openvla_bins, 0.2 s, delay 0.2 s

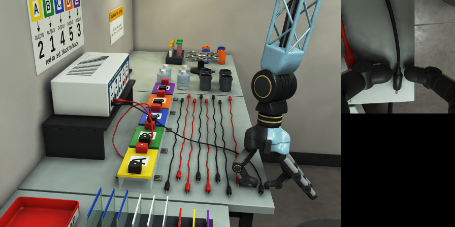R 242 196 944, -4 96 29, 97 10 -20, 15, tips 0 -20 158, 30 122 159, 0 18 160, -30 125 157. Base. Camera 550, 2 -92 -39

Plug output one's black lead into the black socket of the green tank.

128 129 128 128 128 128 16 128 131 128 128 128 128 128 124 128 128 128 128 128 128 128
